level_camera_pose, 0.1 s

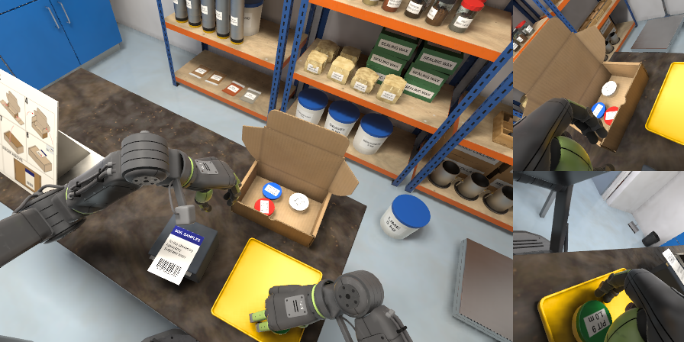R 102 681 100, -2 100 8, -99 0 -14, 75, tips 15 2 124, 23 91 125, 6 92 125, -10 40 66, -21 39 60. L -42 538 302, 0 100 0, -86 0 -50, 32, tips 15 -24 125, 24 -70 125, 7 -71 125, -10 -40 67, -21 -40 60. Base. Camera 702, 6 81 59, 100 -7 0
R525670275498600508401500486075t500500500i500500500m500500500r500500500l500500500 L490635326500600500414500450032t500500500i500500500m500500500r500500500l500500500 B500500500

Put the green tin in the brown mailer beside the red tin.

R525670275499600508401500486075r500501500l500499500 L489635326500600500414500450032
